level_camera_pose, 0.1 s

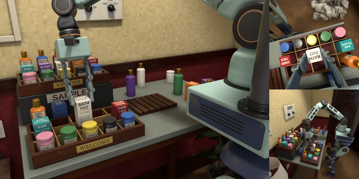R -173 255 662, 14 96 -25, -88 0 -47, 45. Base. Camera 1192, -1 33 94, 100 2 0
R457564415514596475412500453045 B500500500

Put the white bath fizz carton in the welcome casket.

R457569415514596475412500452043
